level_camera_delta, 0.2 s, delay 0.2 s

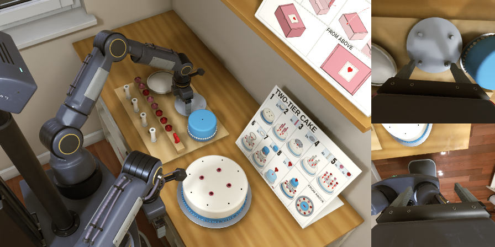R -101 906 416, 0 100 0, 47 0 -88, 110. L -25 1192 1055, 0 100 0, 41 0 -91, 92. Base. Camera 1238, -1 78 62, 100 1 0

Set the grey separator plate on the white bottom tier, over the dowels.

R500500500 L501508500500500500500
